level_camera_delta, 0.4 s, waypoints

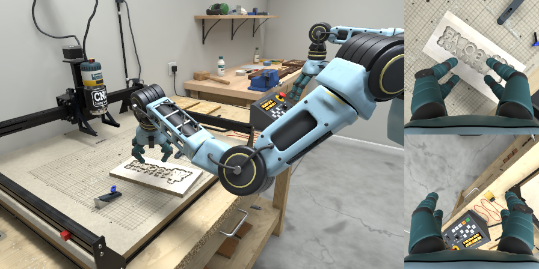R 403 272 976, 0 100 0, -98 0 -20, 112, tips 19 -66 131, 19 66 131, -19 66 131, -19 -66 131. L -153 389 732, -10 91 41, 99 3 16, 48, tips 19 33 131, 19 -32 131, -19 -32 131, -19 32 131. Camera 481, 0 40 92, 100 0 0

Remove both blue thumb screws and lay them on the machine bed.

R500500500 L391514425476493499499t500500500i500500500m500500500r500500500
